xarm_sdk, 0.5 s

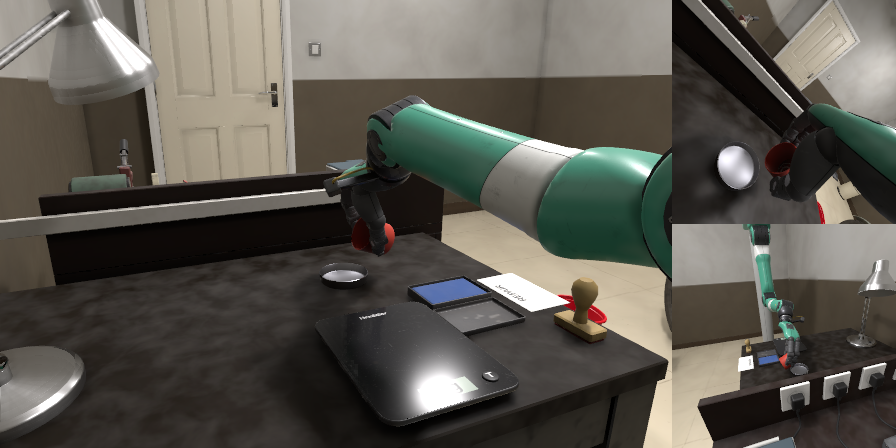R 718 -14 80, 26 -26 -93, 96 -2 27, 53, tips 22 20 153, 30 92 154, 6 93 154. Camera 28 320 327, 89 -35 -29, -37 -93 -1
arm.set_servo_cartesian([718.0, -13.9, 79.8, 163.8, 14.3, 84.6])
arm.set_gripper_position(375)
arm.move_thumb(21.8, 19.7, 153.1)
arm.move_index(29.9, 92.4, 154.2)
arm.move_middle(5.9, 92.8, 154.0)

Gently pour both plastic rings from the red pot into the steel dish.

arm.set_servo_cartesian([717.7, -11.7, 73.7, 164.2, 16.6, 86.2])
arm.set_gripper_position(268)
arm.move_thumb(21.8, 29.0, 151.5)
arm.move_index(29.7, 86.2, 153.3)
arm.move_middle(6.0, 89.3, 153.2)
